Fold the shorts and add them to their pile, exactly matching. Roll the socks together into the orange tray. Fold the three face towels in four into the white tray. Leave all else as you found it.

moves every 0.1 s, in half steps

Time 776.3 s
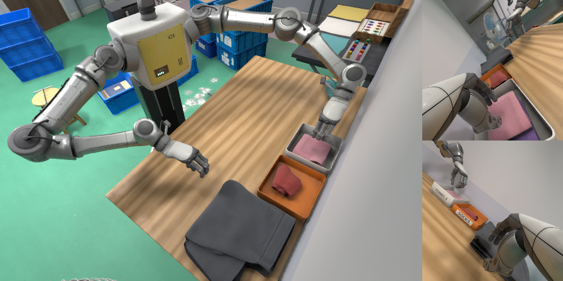C551 R480664355535592483583461461039t514523634i525579635m507578635r489580632e354618354 L598666394493599490555513582031t515473634i525425635m507426635r489425632e573599488

L487462514507494497500
L485462520507494497500t500501500i500499500m500499500
L485462526507490495500r500499500
L483462531507488495500t500501500m500499500
L481464532507488497500
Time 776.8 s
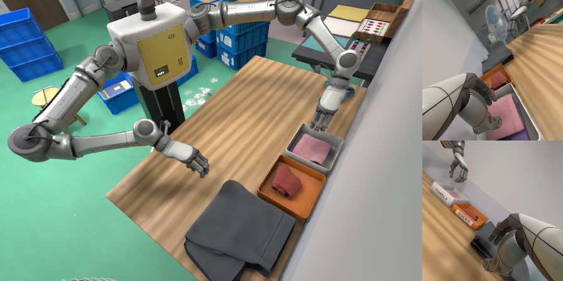C551 R480664355535592483583461461039t514523634i525579635m507578635r489580632e354618354 L595657400497600496549505587033t515474634i525424635m507424635r488424631e574587496

L482466529506490498500t500501500i500499500m500499500r500499500
L485472526506492498500t500501500
L489480520504494498500
L492488512502496499500
hold
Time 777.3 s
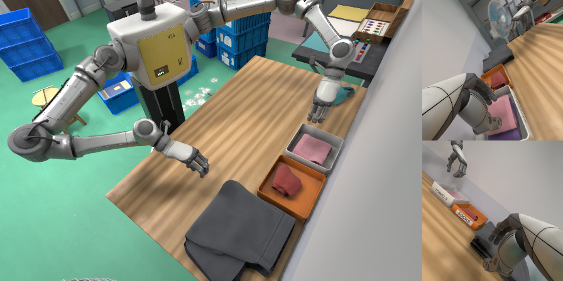C551 R480664355535592483583461461039t514523634i525579635m507578635r489580632e354618354 L592651405500600500543500590035t514475634i525423635m507423635r488423631e574578503

hold
hold
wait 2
L500498500
hold
hold
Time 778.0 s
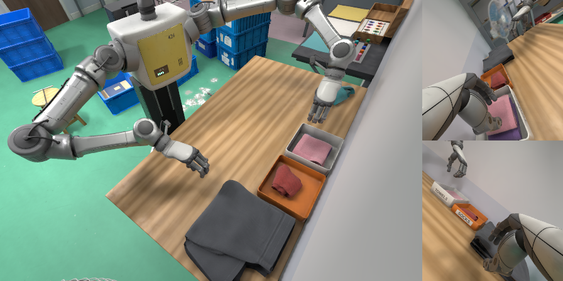C551 R480664355535592483583461461039t514523634i525579635m507578635r489580632e354618354 L592651405499600500543500590035t514475634i525423635m507423635r488423631e574578503

hold
hold
R499492503e504494498 L499498503e500500491
R498486501e504488498 Le500498491
R498480501e504482498 Le502496490
R499476503e504478498 Le502496490
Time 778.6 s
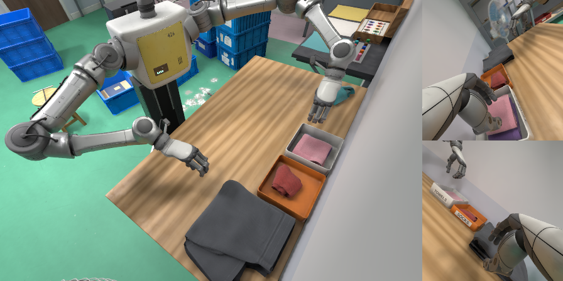C551 R480662354535592483583461461039t514523634i525579635m507578635r489580632e354616354 L592651405499600500543500590035t514475634i525423635m507423635r488423631e574577503

R499468503e504472498 Le504492489
R499464503e504468498 Le503490488
R499460503e504464498 L498500501e503488488
R498458501e504462498 Le503490488
R498456501e504460498 Le504490489
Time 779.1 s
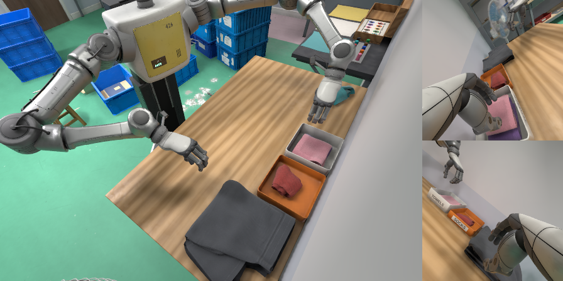C551 R480652354535592483583461461039t514523634i525579635m507578635r489580632e354607354 L592651405499600500543500590035t514475634i525423635m507423635r488423631e575573502

R499454503e504458498 Le503488488
R499454503e504458498 L499498503e502486488
R499456503e504460498 Le502490488
R498456501e504460498 Le502492488
R500458500e504462498 Le501490487
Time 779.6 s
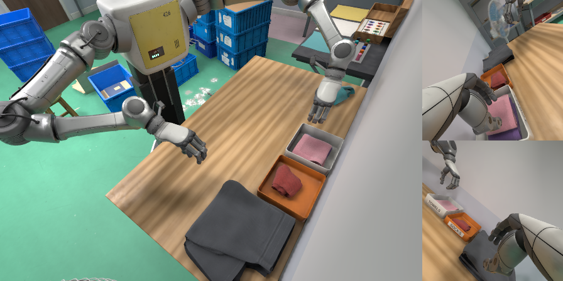C551 R480640354535592483583461461039t514523634i525579635m507578635r489580632e354595354 L592651405499600500543500590035t514475634i525423635m507423635r488423631e576569500

R499462503e504464498 Le501490487
R499466503e504466500 Le499492487
R499470503e504470500 L498496501e499494487
R498476501 Le499496492
R498482501e504486498 Le499498492
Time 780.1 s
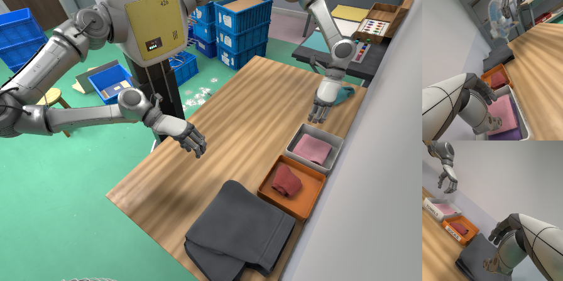C551 R480633355535592483583461461039t514523634i525579635m507578635r489580632e354587354 L592651405499600500543500590035t514475634i525423635m507423635r488423631e576566499

R498488501
hold
hold
hold
hold
L500498509500494500500
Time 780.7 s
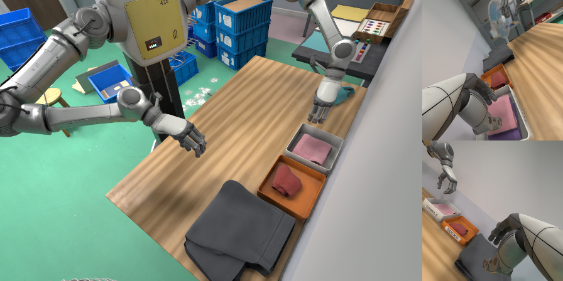C551 R480632354535592483583461461039t514523634i525579635m507578635r489580632e354586354 L592651405499600500543500590035t514475634i525423635m507423635r488423631e576565499

L501500517500488500500
R499496503 L501500523500482500500
L501502523500480500500
L502504525500478500500
L501504528500476500500
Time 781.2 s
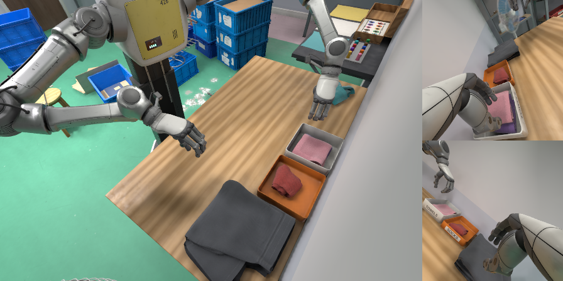C551 R480632355535592483583461461039t514523634i525579635m507578635r489580632e354586354 L593652410499600500528500596035t514475634i525423635m507423635r488423631e577562505

L503504532500474500500
L504506533500472500500
L504506535500470500500
L502506536500468500500
L503506538500468500500
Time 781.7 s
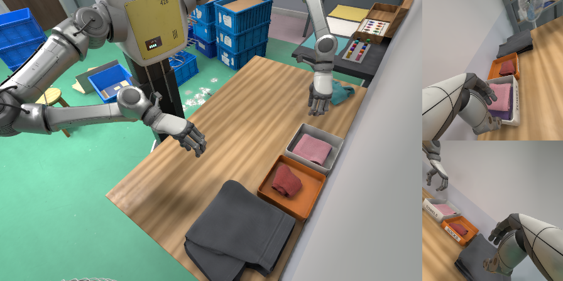C551 R480632355535592483583461461039t514523634i525579635m507578635r489580632e354586354 L594654418499600500503500600035t514475634i525423635m507423635r488423631e577557513

L504506540500466500500
L504504540500466500500
L506504539500466500500
L506504539500466500500
L504504540500466500500
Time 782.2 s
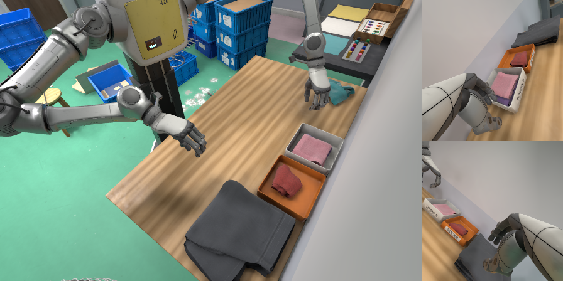C551 R480632355535592483583461461039t514523634i525579635m507578635r489580632e355586354 L596656428499600499472500596035t514475634i525423635m507423635r488423631e576549517

L505502541501466497500
L507502541502468499500
L507500541500468500500
L507500541500470500500e498490516
L509498542502470499500e500498524
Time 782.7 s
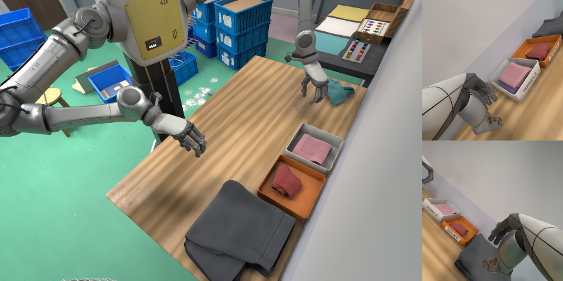C551 R480632354535592483583461461039t514523634i525579635m507578635r489580632e355586354 L598656438499600499445501584035t514475634i525423635m507423635r488423631e574542519

L509500546502468499500e500500524
L510498548502468499500e499498522
L511496550502468499500e498498520
L513496551504466498500e498498525
L514496553504464498500e497500523
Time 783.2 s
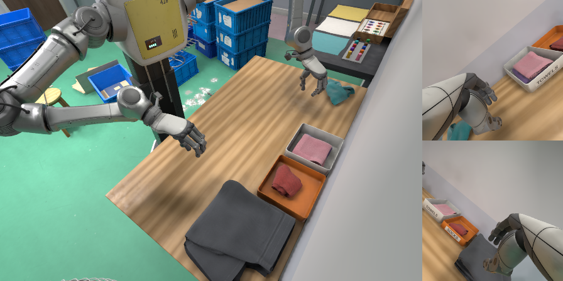C551 R480632355535592483583461461039t514523634i525579635m507578635r489580632e355586354 L601656450499600500423499564035t514475634i525423635m507423635r488423631e573541527

L516496556504464498500e497504529
L515494559504464498500e497510534
L515494561506464498500e498516540
L517496560506464498500e498520540
L517496560506462498500e498522536
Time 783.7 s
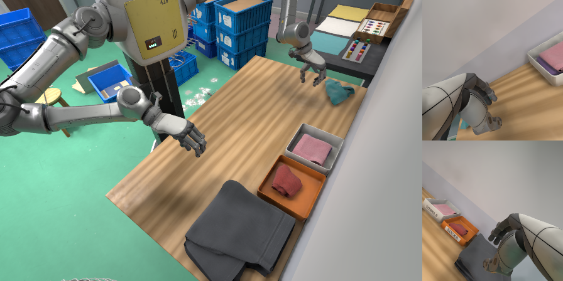C551 R480632355535592483583461461039t514523634i525579635m507578635r489580632e355586354 L606656466500600504407498536035t514475634i525423635m507423635r488423631e572544538

L516494558506464498500e496520537
L516494558506464498500e496520532
L518494557506466499500e496520530
L518494556506468499500e496516526
L517494554504468498500e496514521
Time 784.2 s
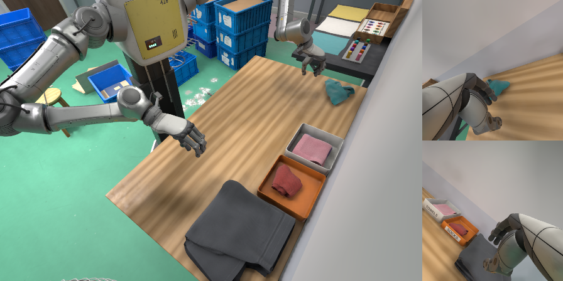C551 R480632355535592483583461461039t514523634i525579635m507578635r489580632e355586354 L611655481498600508400498505035t514475634i525423635m507423635r488423631e571549548

L516494552504468498500
L514494548506470498500
L513494545506474498500
L511494541504476498500
L510494537504478500500
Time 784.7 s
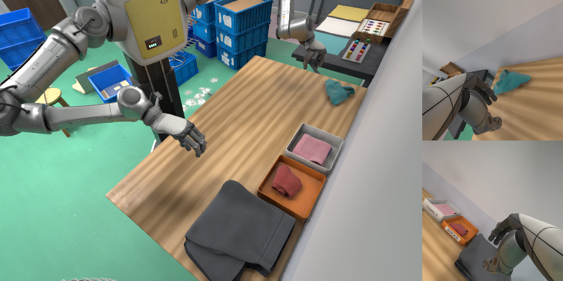C551 R480632355535592483583461461039t514523634i525579635m507578635r489580632e355586354 L614654493497599511402499479035t514475634i525423635m507423635r488423631e569549552

L510494533504482500500
L507496527502484499500
L505496522502488499500
L501496513502492499500
hold
